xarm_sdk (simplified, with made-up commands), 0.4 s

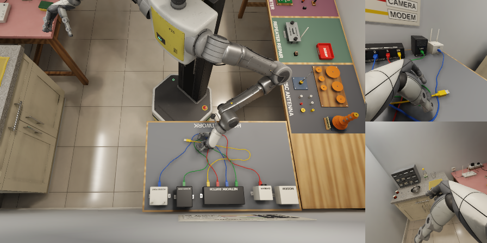R 491 -337 435, 65 42 -63, 48 -87 -8, 104, tips 9 -10 133, 25 112 135, 7 113 135, -11 113 131. L 318 426 40, 38 -52 -76, -81 -59 1, 15, tips 16 -29 122, 18 -73 124, 7 -47 80, -11 -43 71. Base. Camera 614 567 1277, -25 -22 -94, -71 71 2
right.set_servo_cartesian([491.5, -337.2, 435.4, -172.5, -50.7, 23.3])
right.set_gripper_position(850)
right.move_thumb(8.8, -9.9, 133.1)
right.move_index(24.9, 112.2, 134.9)
right.move_middle(6.5, 112.7, 135.3)
right.move_ring(-11.4, 113.1, 131.3)
left.set_servo_cartesian([317.5, 425.8, 39.8, 179.5, -40.1, -53.3])
left.set_gripper_position(124)
left.move_thumb(16.1, -28.6, 122.2)
left.move_index(17.5, -72.7, 123.6)
left.move_middle(7.1, -47.3, 80.2)
left.move_ring(-11.0, -43.5, 71.4)
base.move(0.0, 0.0, 0.0)

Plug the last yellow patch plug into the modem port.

right.set_servo_cartesian([491.3, -337.4, 435.5, -172.5, -50.7, 23.3])
left.set_servo_cartesian([319.2, 421.0, 38.6, 180.0, -39.9, -54.1])
left.set_gripper_position(126)
left.move_thumb(15.8, -28.2, 122.3)
left.move_index(17.4, -72.3, 123.5)
left.move_middle(7.1, -47.3, 80.3)
left.move_ring(-11.0, -43.0, 70.6)
